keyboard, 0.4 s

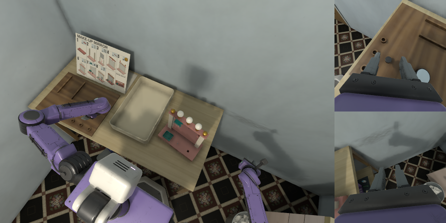R 503 1010 207, 45 71 54, 77 1 -64, 30. L -476 1077 507, -71 70 7, 10 0 100, 55. Base. Camera 1935, 4 89 45, 100 -4 0

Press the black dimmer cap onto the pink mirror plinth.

L> a14 f32 q1
